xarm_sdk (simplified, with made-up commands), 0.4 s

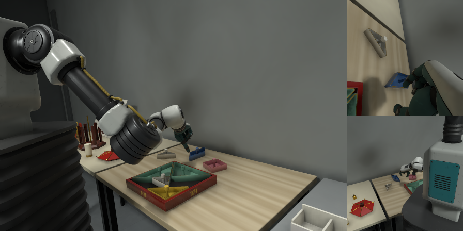R 450 -437 89, 26 -31 -92, 93 35 14, 22, tips 15 21 124, 15 73 126, 6 43 74, -10 40 66, -21 39 60. Base. Camera -516 -646 408, 95 25 -17, 24 -97 -9
arm.set_servo_cartesian([450.1, -436.8, 89.3, 171.0, 22.0, 107.2])
arm.set_gripper_position(196)
arm.move_thumb(15.2, 20.9, 124.2)
arm.move_index(15.3, 72.8, 125.6)
arm.move_middle(6.4, 43.3, 73.8)
arm.move_ring(-9.8, 40.2, 65.6)
arm.move_little(-21.4, 38.9, 59.5)
base.move(0.0, 0.0, 0.0)

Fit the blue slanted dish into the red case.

arm.set_servo_cartesian([550.6, -460.4, 86.5, 169.6, 22.0, 127.1])
arm.set_gripper_position(198)
arm.move_thumb(15.1, 21.1, 124.2)
arm.move_index(15.3, 72.5, 125.6)
arm.move_middle(6.4, 43.4, 74.0)
arm.move_ring(-9.8, 40.2, 65.8)
arm.move_little(-20.8, 39.4, 59.7)
